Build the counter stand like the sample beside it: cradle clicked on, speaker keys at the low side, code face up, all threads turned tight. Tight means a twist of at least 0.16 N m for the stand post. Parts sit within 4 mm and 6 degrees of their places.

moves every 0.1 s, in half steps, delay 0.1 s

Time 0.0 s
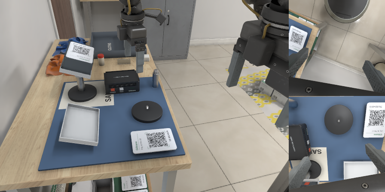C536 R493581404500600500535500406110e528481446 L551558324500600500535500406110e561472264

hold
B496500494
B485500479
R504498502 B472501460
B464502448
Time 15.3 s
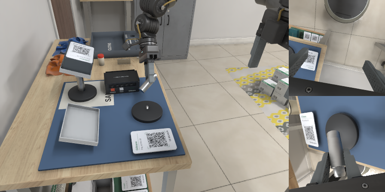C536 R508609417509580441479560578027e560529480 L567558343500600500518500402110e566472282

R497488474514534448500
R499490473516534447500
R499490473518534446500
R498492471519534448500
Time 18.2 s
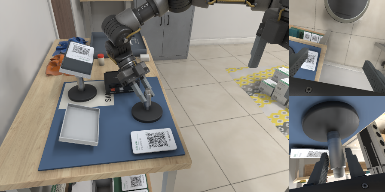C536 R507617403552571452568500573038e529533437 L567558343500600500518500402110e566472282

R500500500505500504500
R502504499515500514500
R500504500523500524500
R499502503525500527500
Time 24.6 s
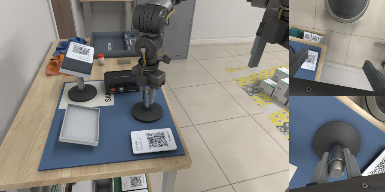C536 R506619404500600500574500433027e535527451 L567558343500600500518500402110e566472282

R502506499500602500500
R502506499500584500500
R502506499500558500500
R502506499500530500500
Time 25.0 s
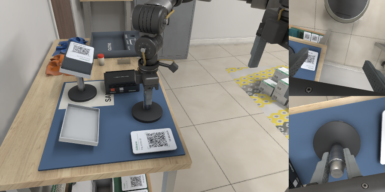C536 R506619404500600500514500401027e535529452 L567558343500600500518500402110e566472282

hold
hold
R502506499500500500511
hold
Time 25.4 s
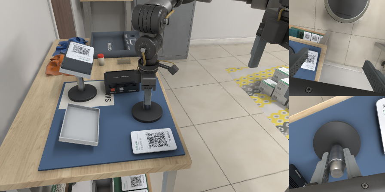C536 R506619404500600500501500400027e535530452 L567558343500600500518500402110e566472282

hold
hold
R500498500500496500500
R500498500500474500500e499492498
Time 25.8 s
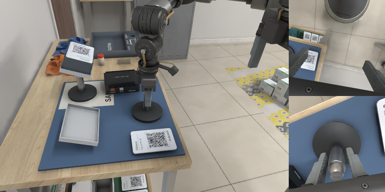C536 R506620404500600500501500400038e535530452 L567558343500600500518500402110e566472282

R500498500500448500500
R500500500500422500500
R500500500500404500500e498486497
R500498500500392500500
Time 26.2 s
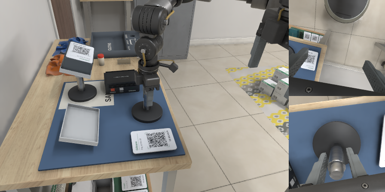C536 R506620404500600500533500406038e535529451 L567558343500600500518500402110e566472282

R500498500500390500500
R502500499500392500500e498484497
R500500500500390500500
R499498498500390500500
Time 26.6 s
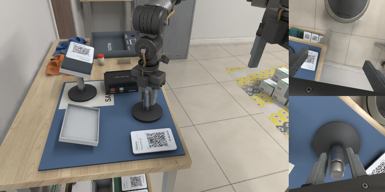C536 R506620404500600500589500454038e535526451 L567558343500600500518500402110e566472282

R500500500500388500500
R502498499500388500500e498484492
R502500499500390500500
R500498500500390500500
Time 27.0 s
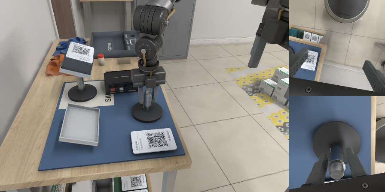C536 R506620404500600500595500530038e534523449 L567558343500600500518500402110e566472282

R500498500500392500500e498484492
R500498500500390500500
R500500500500390500500
R500500500500390500500
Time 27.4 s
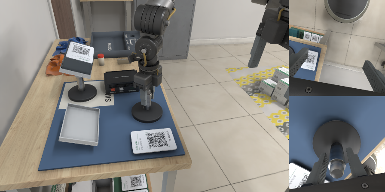C536 R506620404500600500547500588038e534520448 L567558343500600500518500402110e566472282

R499500498500390500500e500498500
R500498500500392500500
R501500502500390500500
R500498500500390500500e500500500
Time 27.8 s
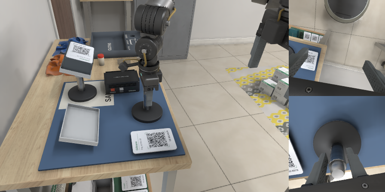C536 R506620404500600500472500596038e534519447 L567558343500600500518500402110e566472282

R502500499500390500500
R500500500500390500500
R500500500500390500500e501500502
R499498498499392498500
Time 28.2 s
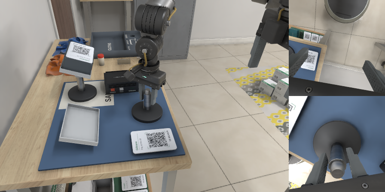C536 R506620404500600500412499548038e534518447 L567558343500600500518500402110e566472282

R502500499499388498494
R500498500500388500500
R501500502500394500500e501508506
R500498500500408500500
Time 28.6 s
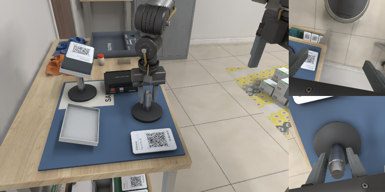C536 R506620404500600500404500473037e534517447 L567558343500600500518500402110e566472282

R500500500500428500500
R500500500500458500500
hold
R500498500500498500500
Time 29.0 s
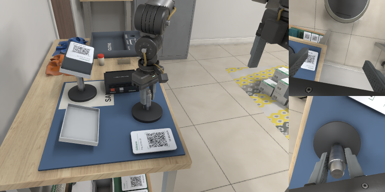C536 R506620404500600500429500429032e534518447 L567558343500600500518500402110e566472282

R500498500500500500493
R500500500
hold
R502500499500500500493
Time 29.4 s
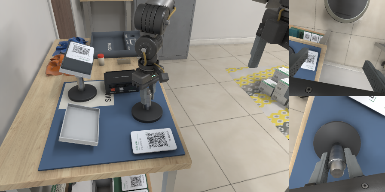C536 R506619404500600500430500429027e534518447 L567558343500600500518500402110e566472282

hold
hold
R500502500500502500500
R500504500500512500500
R500506500500526500500
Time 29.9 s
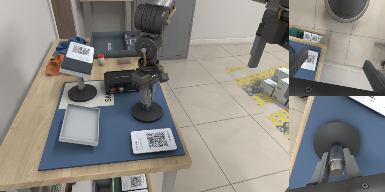C536 R506619404500600500430500429027e534518447 L567558343500600500518500402110e566472282

R500506500500544500500
R500506500500558500500
R500506500500582500500
R502506499500600500500
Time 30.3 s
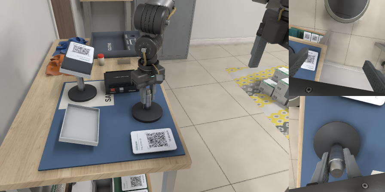C536 R506619404500600500413500450027e534519448 L567558343500600500518500402110e566472282

R502506499500610500500
R502506499500612500500
R502506499500612500500e500512500
R502506499500612500500
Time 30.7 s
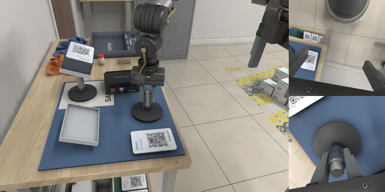C536 R506619404500600500402500520027e535523450 L567558343500600500518500402110e566472282

R502506499500612500500
R502506499500612500500
R502508499500612500500
R502508499500612500500
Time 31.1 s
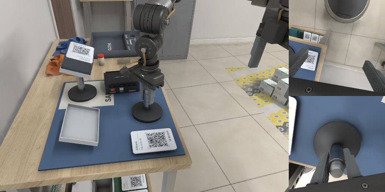C536 R506619404500600500445500583027e535525451 L567558343500600500518500402110e566472282

R502506499500612500500
R502506499500612500500e500508500 Le501500502
R502506499500612500500e498492497
R502506499500612500500
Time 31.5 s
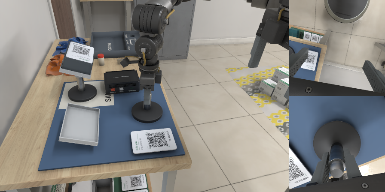C536 R506619404500600500519500598027e535528451 L567558343500600500518500402110e566472282

R502506499500610500500
R502506499500612500500e500510500 Le502500499
R502506499500610500500e499494494
R502506499500612500500
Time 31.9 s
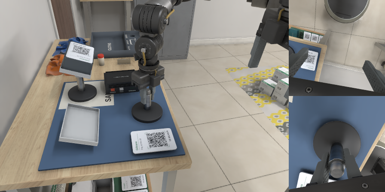C536 R506619404500600500582500557027e535528451 L567558343500600500518500402110e566471282

R502506499500612500500
R502506499500612500500e500504500
R502506499500612500500e498494497
R502506499500610500500
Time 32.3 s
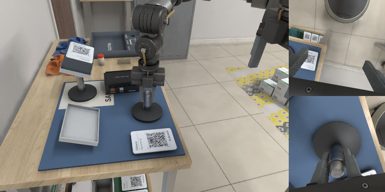C536 R506620404500600500598500482027e535528451 L567558343500600500518500402110e566472282

R501506497500610500500
R501506497500612500500e499504498
R502506499500612500500e498490497
R502506499500608500500
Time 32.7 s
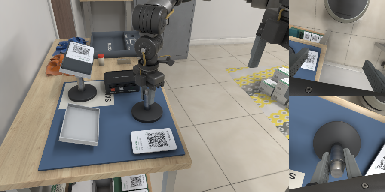C536 R506620404500600500558500418027e535528451 L567558343500600500518500402110e566472282

R502506499500594500500
R500506500500574500500
R500506500500544500500
hold
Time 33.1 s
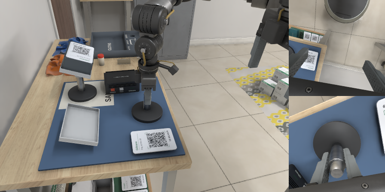C536 R506620404500600500496500400027e535528451 L567558343500600500518500402110e566472282

hold
hold
R500506500500500500511
hold
hold
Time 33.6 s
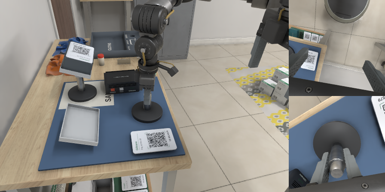C536 R506620404500600500489500401027e535529451 L568558343500600500518500402110e566471282

hold
R500500500500496500500
R502498499500474500500
R502498499500448500500e498488501
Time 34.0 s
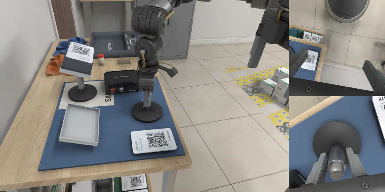C536 R506621404500600500490500401038e535529451 L567558343500600500518500402110e566471282

R499500498500420500500
R500500500500400500500
R500500500500390500500e499486498
R500498500500388500500
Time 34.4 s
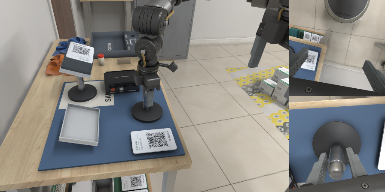C536 R506620404500600500540500408038e535527451 L567558343500600500518500402110e566471282

R499498498500388500500
R502498499500386500500e498482492
R500500500500386500500
R500500500500386500500
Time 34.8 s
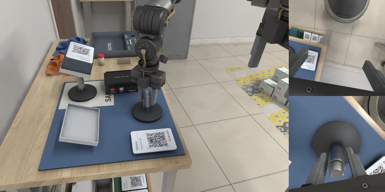C536 R506620404500600500593500464038e534524450 L567558343500600500518500402110e567472282

R500498500500390500500
R502500499500388500500e498482497
R500500500500386500500
R500500500500386500500
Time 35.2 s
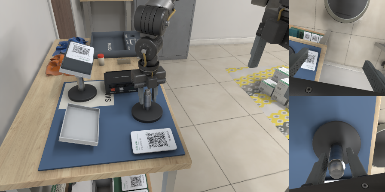C536 R506620404500600500591500541038e534521449 L567558343500600500518500402110e567472282

R500500500500388500500
R499498498500388500500e501496502
R500498500500388500500
R503500501500388500500
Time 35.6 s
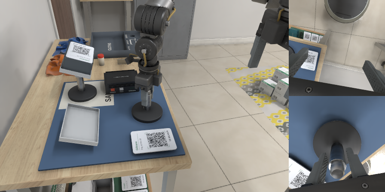C536 R506620404500600500534500594038e534519448 L567558343500600500518500402110e566471282

R502498499500388500500e501502502
R500498500500388500500
R500500500500388500500
R500500500500388500500e500500500
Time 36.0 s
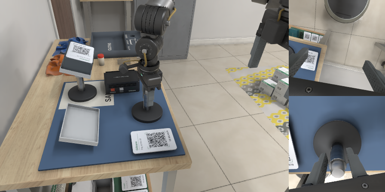C536 R506620404500600500457500590038e534519448 L567558343500600500518500402110e566471282

R500500500500388500500
R500498500500386500500
R500498500500388500500e500502500
R501498497500390500494
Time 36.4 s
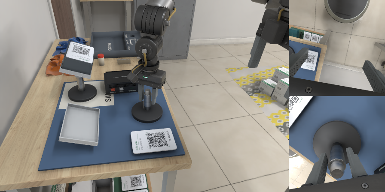C536 R506620404500600500405500532038e534518447 L567558343500600500518500402110e566471282

R500500500500388500500
R500500500500390500500
R500500500500406500500
R500500500502428499500
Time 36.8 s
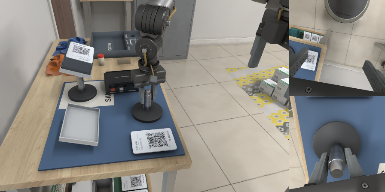C536 R506620404500600500410500456032e534517447 L567558343500600500518500402110e566471282

R500498500500458500500
R500498500500484500500
hold
R500500500500500500493
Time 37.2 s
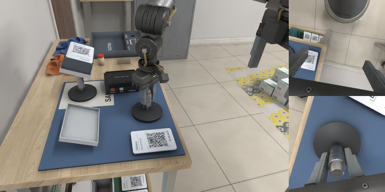C536 R506620404500600500430500428032e534516447 L567558343500600500518500402110e566471282

hold
hold
R502500499500502500493
hold
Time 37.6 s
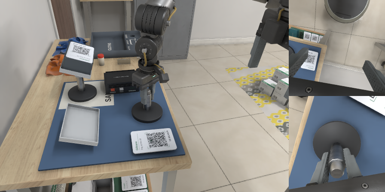C536 R506620404500600500430500428027e534516447 L567558343500600500518500402110e566471282

R502500499500500500500
R502500499500502500493
R502502499500512500504
R502504499500524500500
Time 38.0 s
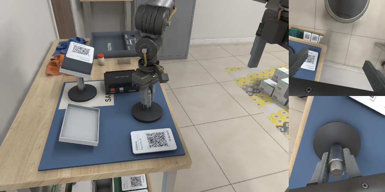C536 R506620404500600500429500430027e534516447 L567558343500600500518500402110e566471282

R502506499500542500500
R502506499500558500500
R502506499500580500500
R502506499500600500500
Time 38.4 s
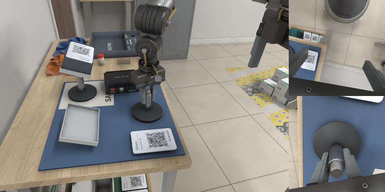C536 R506620404500600500410500456027e534518447 L567558343500600500518500402110e566471282

R502506499500610500500
R502506499500612500500e501516506
R502506499500610500500
R502506499500610500500
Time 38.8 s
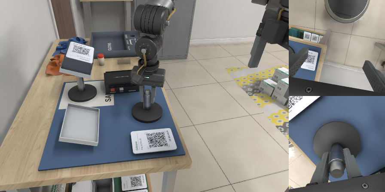C536 R506620404500600500405500530027e534521449 L567558343500600500518500402110e566471282

R502506499500610500500
R502506499500612500500e501512506
R502506499500612500500
R502506499500612500500
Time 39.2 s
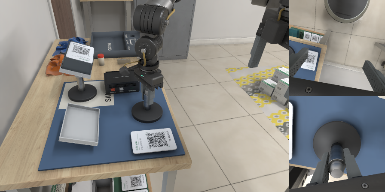C536 R506620404500600500453500588027e535524450 L567558343500600500518500402110e566471282

R502506499500610500500
R502506499500612500500
R502506499500612500500
R502506499500612500500e500510504
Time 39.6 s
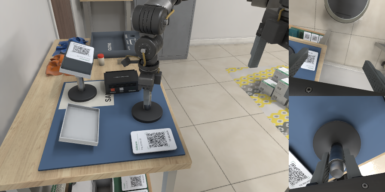C536 R506620404500600500529500596027e535527451 L567558343500600500518500402110e566471282

R502506499500610500500e499494498
R502506499500612500500
R502506499500610500500e500506500 Le502500499
R502506499500612500500
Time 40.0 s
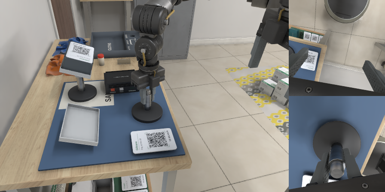C536 R506620404500600500587500549027e535527451 L567558343500600500518500402110e566472282

R502506499500612500500e501500497
R502506499500612500500e499496494
R502506499500612500500
R502506499500612500500e501510502
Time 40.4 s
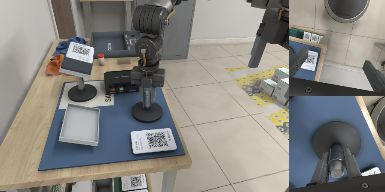C536 R506620404500600500596500474027e535527451 L568558343500600500518500402110e567472282

R502506499500612500500e499498498
R502506499500610500500
R502506499500612500500
R502506499500610500500e501512502 Le500498500
